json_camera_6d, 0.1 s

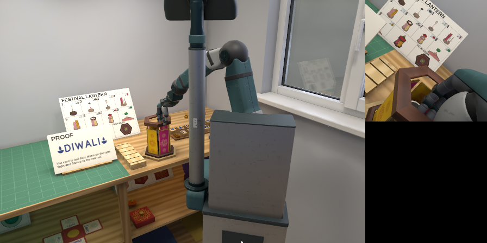R -101 2 1441, -7 94 35, -55 -32 77, 20, tips 15 28 124, 21 62 125, 4 63 125. Base. Camera 729, -1 -93 -37
{"arm": {"position": [-0.101, 0.002, 1.441], "rotation": [-0.835, 0.139, -0.533, -0.547, -0.325, 0.772], "gripper": 0.020, "thumb": [0.015, 0.028, 0.124], "index": [0.021, 0.062, 0.125], "middle": [0.004, 0.063, 0.125]}, "base": [0.000, 0.000, 0.000]}

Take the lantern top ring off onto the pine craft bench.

{"arm": {"position": [-0.102, -0.024, 1.431], "rotation": [-0.834, 0.137, -0.535, -0.548, -0.324, 0.771], "gripper": 0.005, "thumb": [0.016, 0.037, 0.122], "index": [0.021, 0.057, 0.123], "middle": [0.004, 0.060, 0.124]}, "base": [0.000, 0.000, 0.000]}
